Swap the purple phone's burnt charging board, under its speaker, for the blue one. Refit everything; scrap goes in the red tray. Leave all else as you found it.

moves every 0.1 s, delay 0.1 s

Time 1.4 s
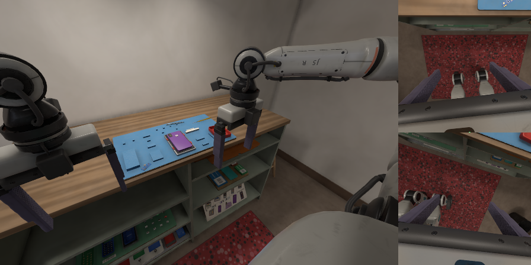C533 R528581339500600500578500562128e598510313 L441580297500600500578500562128e400524235 E461533

hold
R500497500 L500497500
R500491500e500491500 L500491500e500491500
R500482500e500482500 L500482500e500482500
R500476500e500477500 L500476500e500477500
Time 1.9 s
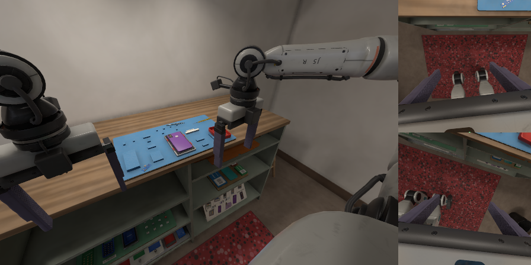C533 R528580339500600500578500562128e598511312 L441579297500600500578500562128e400525235 E461533

R500474500e500477499 L500474500e501476500
R500478500e500479499 L500478500e501479500
R500482500e500481500 L500482500e500482500
R500482500e500481501 L500482500e500482500
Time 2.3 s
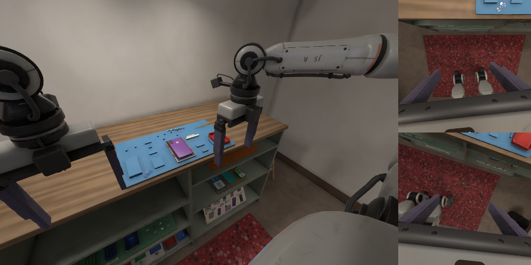C533 R528579339500600500578500562128e598510312 L441578297500600500578500562128e400524235 E461533

R500484500e500482501 L500484500e499482500
R500491500e500487501 L500491500e499488500
L500498500
hold
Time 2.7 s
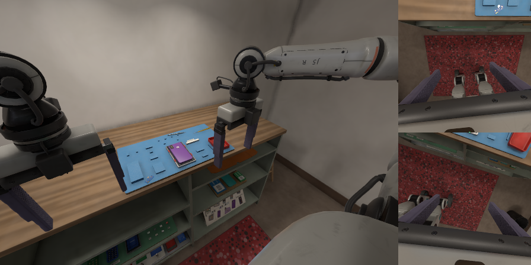C533 R528581339500600500578500562128e598510313 L441580297500600500578500562128e400524235 E461533

R500500500
hold
hold
B500500496
B500500487
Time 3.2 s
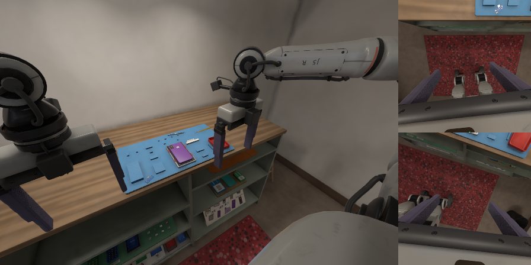C533 R528581339500600500578500562128e598510313 L441580297500600500578500562128e400524235 E461533

B500500475
R501500500 B500500463
L501500501 B500500453
R501500500 B500500444
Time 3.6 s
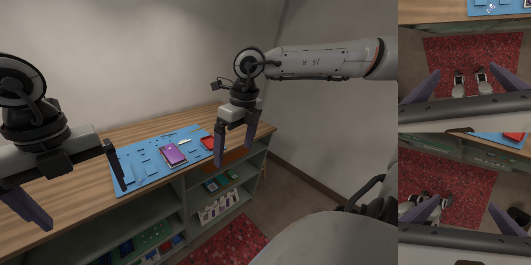C533 R528581339500600500578500562128e598510313 L441580297500600500578500562128e400524235 E461533

R501500500 L501500500 B500500437
B500500430
R501500500 L501500500 B500500426
B500500424
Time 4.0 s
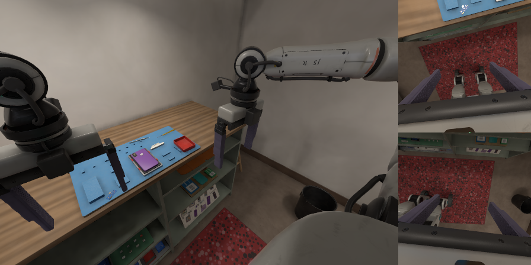C533 R528581339500600500578500562128e599510312 L441580298500600500578500562128e400524235 E461533

B500500424
B500500425
B500500429
B500500435
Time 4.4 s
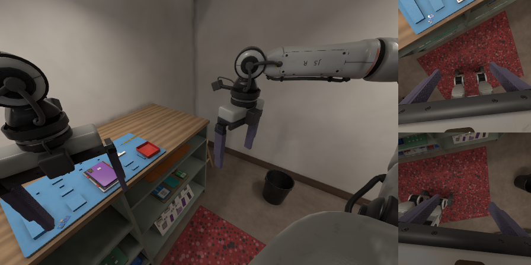C533 R528581339500600500578500562128e599510312 L441580298500600500578500562128e400524236 E461533

B500500441
B500500450
B500500460
B500500470
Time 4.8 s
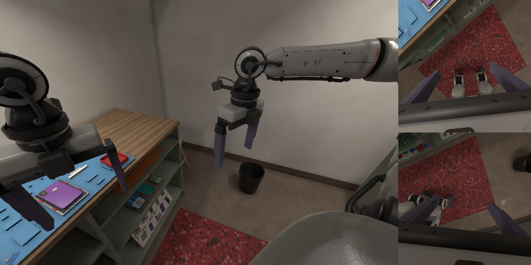C533 R528581339500600500578500562128e599510312 L441580298500600500578500562128e400524236 E461533

R499500500 L499500499 B500500482
hold
R498499500 B506500500
L499500500 B516500500
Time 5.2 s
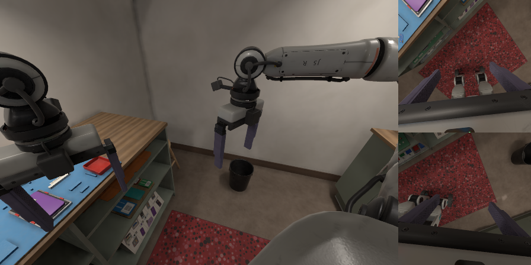C533 R528581339500600500578500562128e598510312 L441580297500600500578500562128e400524235 E461533

R499501501 B527500500
B536500500
B545500500
B552500500
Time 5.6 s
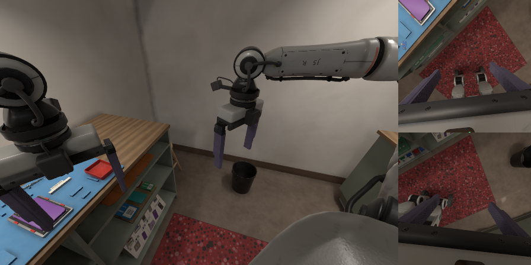C533 R528581339500600500578500562128e598510313 L441580297500600500578500562128e400524235 E461533

B558500501
B562500501
B565500501
B567500500
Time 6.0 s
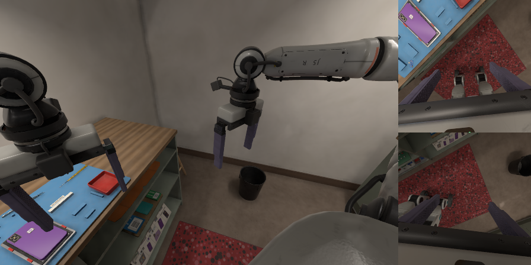C533 R528581339500600500578500562128e598510313 L441580297500600500578500562128e400524235 E461533

B567500500
B564500501
B560500501
B555500500
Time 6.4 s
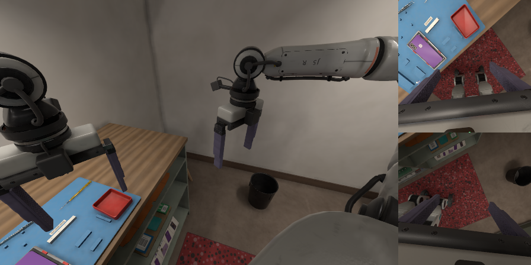C533 R528581339500600500578500562128e598510312 L441580297500600500578500562128e400524235 E461533

B549500500
B541500501
B532500501
B523500500
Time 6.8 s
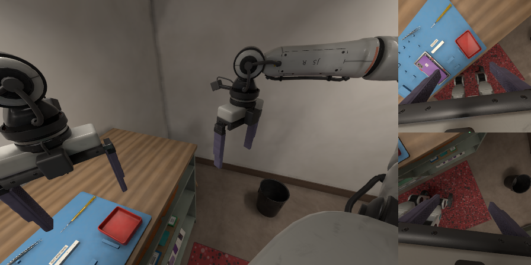C533 R528581339500600500578500562128e598510312 L441580297500600500578500562128e400524235 E461533

B512500500
B503500502
B499500511
B500500524
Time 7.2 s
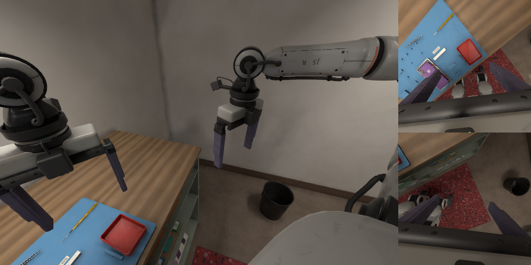C533 R528581339500600500578500562128e598510312 L441580297500600500578500562128e400524235 E461533

R498500501 L498500500 B501500537
B501500548
L499500499 B500500558
B500500566
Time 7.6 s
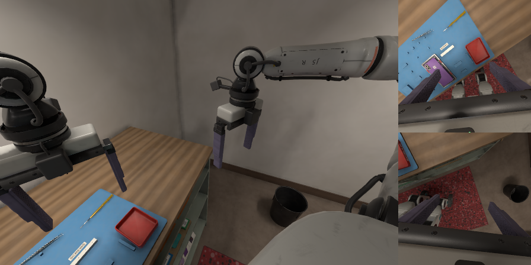C533 R528581339500600500578500562128e598509312 L440580297500600500578500562128e400524235 E461533

R499500499 B500500571
B500500574
B500500574
B500500572
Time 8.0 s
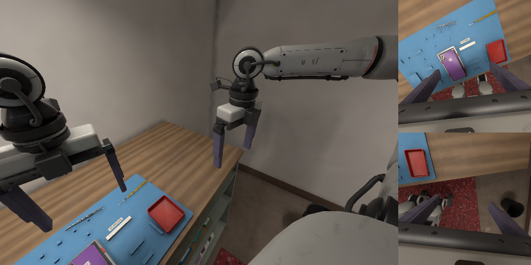C533 R527581339500600500578500562128e595509315 L440580297500600500578500562128e399524232 E461533

B500500568
B500500561
B500500552
B500500541
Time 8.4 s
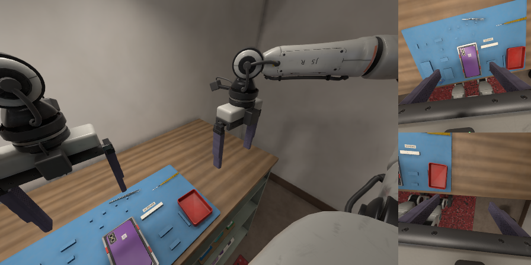C533 R527581339500600500578500562128e598509313 L440580297500600500578500562128e400524235 E461533

R501500500 B500500529
B500500516
R502500500 L501500501
hold
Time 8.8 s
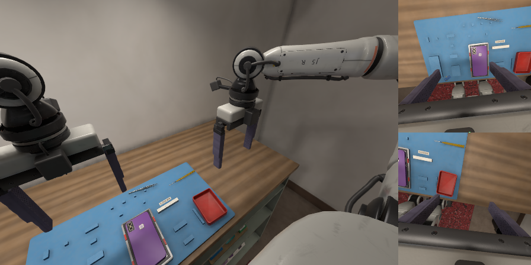C533 R528581339500600500578500562128e598509313 L441580297500600500578500562128e400524235 E461533

hold
hold
hold
E507505
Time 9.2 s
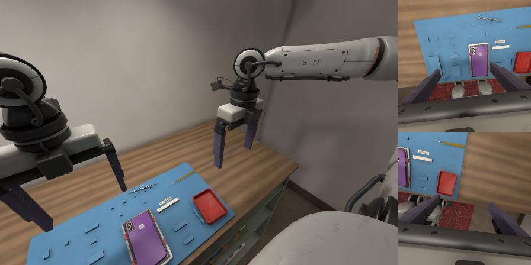C533 R528581339500600500578500562128e598510312 L441580297500600500578500562128e400524235 E461533

E530521
E561542
E589562
E601570
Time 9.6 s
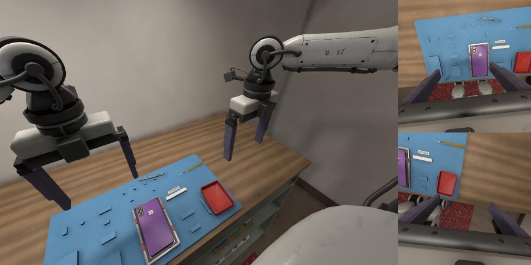C537 R540579336500600500584500554128e607508302 L448578304500600500584500554128e401522247 E467537

E591563
E562543
hold
hold
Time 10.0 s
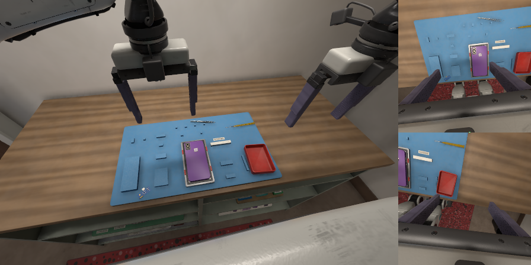C553 R578573316500600500598500517128e627502259 L482572321500600500598500517128e416516286 E490553

hold
hold
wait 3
R501500500
R502500501500502500500
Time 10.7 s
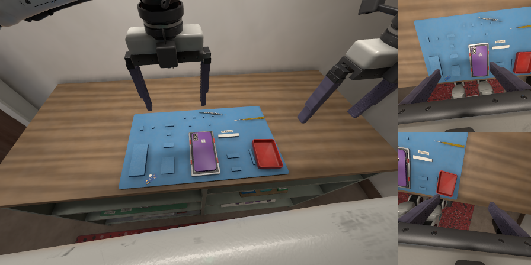C555 R582573312500600500599500513128e629502254 L486572322500600500599500513128e419516290 E492554

R505500502501505501500
R508500502501508502500
R511500503501511503500e505508493
R513500504501513503500e506508491
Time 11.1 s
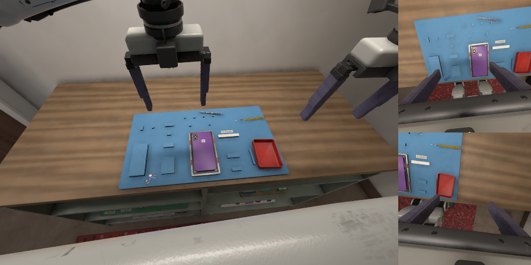C555 R584573313498600501600502504128e630504252 L486572322500600500599500513128e419516290 E492554

R514501504501515503500e507512491
R515503504500517504500e508516491
R515505504500519506500e508519490
R515507505500520506500
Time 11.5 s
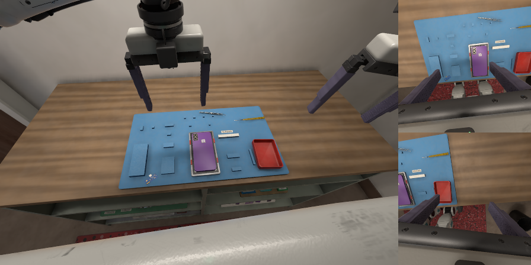C555 R591573315492600503598509480128e633509248 L486572322500600500599500513128e419516290 E492554

R514509505499520506500
R511511506498521507500
R507513507497521508500e505528500
R503515508496521508500e504532504
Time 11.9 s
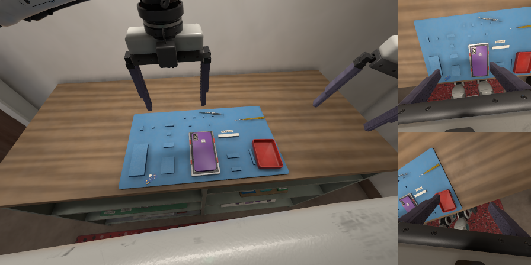C555 R596578318482598505585518450128e636519245 L486571322500600500599500513128e419516290 E492554

R499517509494520508500e502531508
R494517511494518508500e499530513
R489517513493517507500e497529517 Le500501500
R484516514492516505500e494527522
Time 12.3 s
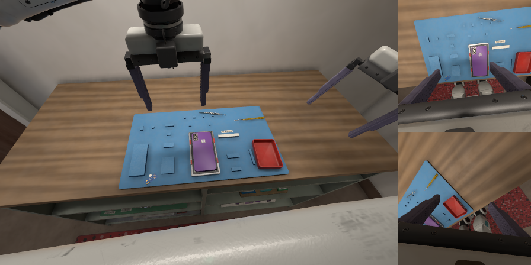C555 R595585322471596504564522426128e637533248 L486572322500600500599500513128e419516290 E492554

R479514517492515504500e491523527
R477512518492513503500e489517529
R477509518493512501500e488511529
R475505518493511499500e486508530
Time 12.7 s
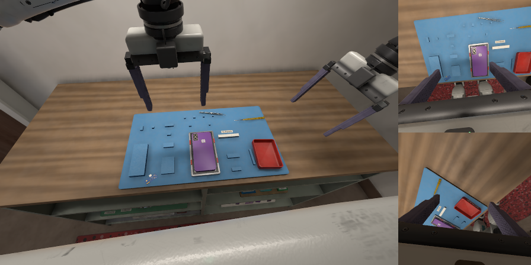C555 R586591329466594498545514412128e633543260 L486572322500600500599500513128e419516290 E492554

R475502519494509497500e484503532
R476500519495508495500e483496532
R479497519496508494500e482493531
R481494519498507493500e482491528
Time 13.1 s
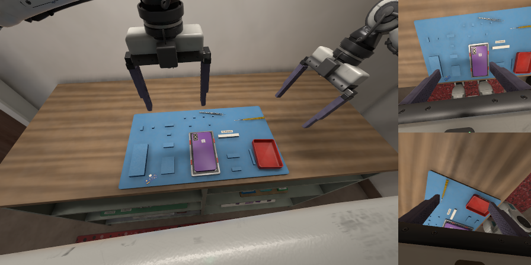C555 R575592338471595494532504405128e626545274 L486572322500600500599500513128e419516290 E492554

R483493519499506492500e482486526
R486491518500506491500e482483524
R489489517501506491500e484484519
R492488515502505492500e485484517
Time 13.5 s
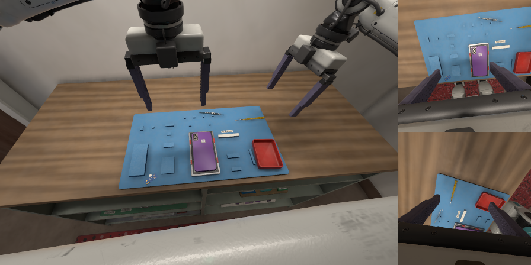C555 R568588346483598494523498403128e618539285 L486572322500600500599500513128e419516290 E492554

R494488514502505492500e486484515
R496488513502504492500e486485512
R497489511502503494500e489486509
R498491509502503495500e491488507
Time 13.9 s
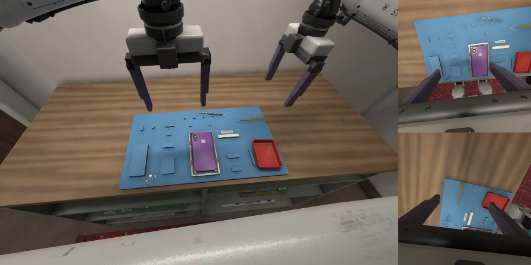C554 R566583352495600497516498401128e611533292 L486572322500600500599500513128e419516290 E492554

R499493507502503496500e494492504
R500495504502501497500e496495503
R500497502e499496500
hold
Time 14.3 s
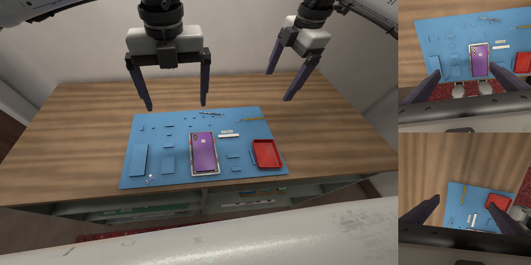C555 R566580354500600500513500401128e608528294 L486572322500600500599500513128e419516290 E492554

R500500500
hold
hold
R500500500500501500500
L502501498499500499500
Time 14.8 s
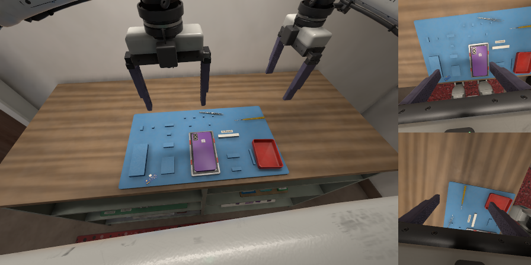C555 R566580354500600500513500401128e608527294 L486571322500600500599500513128e419516290 E492554

L505503495498499497500
L510504492496498495500
L514505488494498492500e497504500
L518505484492497490500e496505500
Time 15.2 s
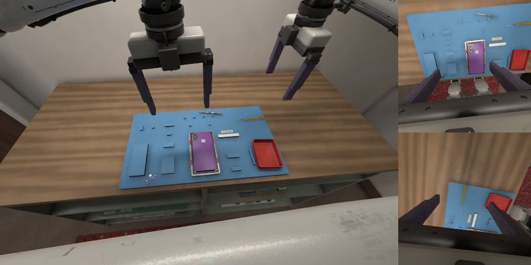C555 R566580354500600500512500401128e608527294 L489573319506600496599495515128e419517290 E492554

R500500500 L522504480490496488500e494510500
L527502476487495485500e493513500
L530499473485493483500e492515500
L533494471483492482500e490518499
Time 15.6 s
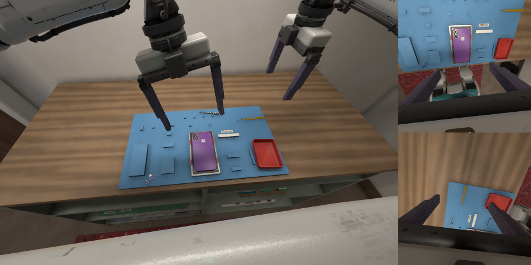C555 R566580354500600500512500401128e608527294 L501574308529593478594477526128e415523290 E492554

L535488470480490481500e491519499
L536481470477488480500e490521498
Re500498500 L535474473474486479500e489521496
L533466478471485479500e487521495
